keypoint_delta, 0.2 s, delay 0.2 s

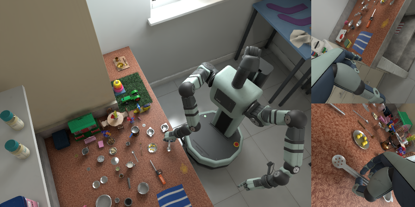R 69 1542 594, 0 100 0, -100 0 7, 3, tips 15 26 91, 15 48 92, 5 36 58, -8 34 52. L 476 1364 274, 0 100 -1, 99 0 10, 61, tips 12 10 103, 13 -89 104, 5 -37 62, -8 -34 55. Base. Camera 1557, -1 87 50, 100 1 0

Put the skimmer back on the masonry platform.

R501516503495501501504501500t500501500i500498499m500500500r500500500 L500500500500500500500500500t500500500i500499500m500500500r500500499
